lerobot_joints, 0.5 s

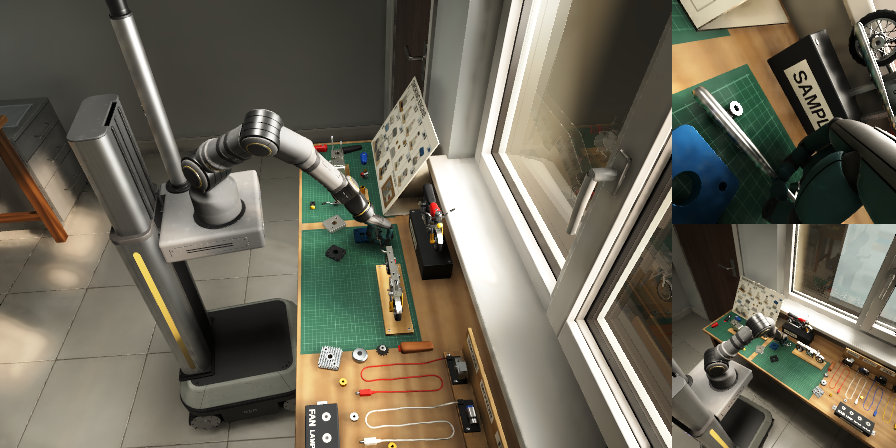R joints 45 47 35 113 -120 29 88, 506 -128 13, -8 -25 -97, 99 -12 -5, 0, tips 14 31 90, 16 45 92, 6 37 53. Torso joints 527. Base. Camera 249 -1055 998, 10 72 -68, 98 -18 -5
{"j1.pos": 44.6, "j2.pos": 47.3, "j3.pos": 35.2, "j4.pos": 113.2, "j5.pos": -119.9, "j6.pos": 28.6, "j7.pos": 88.4, "grip.pos": 0, "thumb_x.pos": 14.4, "thumb_y.pos": 31.3, "thumb_z.pos": 90.3, "index_x.pos": 16.0, "index_y.pos": 44.9, "index_z.pos": 91.7, "middle_x.pos": 5.6, "middle_y.pos": 37.4, "middle_z.pos": 52.9, "t1.pos": 526.6, "forward.pos": 0.0, "left.pos": 0.0, "turn_left.pos": 0.0}

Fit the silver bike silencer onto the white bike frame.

{"j1.pos": 44.6, "j2.pos": 46.8, "j3.pos": 35.2, "j4.pos": 113.4, "j5.pos": -119.1, "j6.pos": 28.4, "j7.pos": 87.9, "grip.pos": 0, "thumb_x.pos": 15.6, "thumb_y.pos": 33.7, "thumb_z.pos": 89.9, "index_x.pos": 16.5, "index_y.pos": 42.8, "index_z.pos": 90.5, "middle_x.pos": 5.5, "middle_y.pos": 37.3, "middle_z.pos": 55.0, "t1.pos": 526.6, "forward.pos": 0.2, "left.pos": -0.1, "turn_left.pos": 0.0}
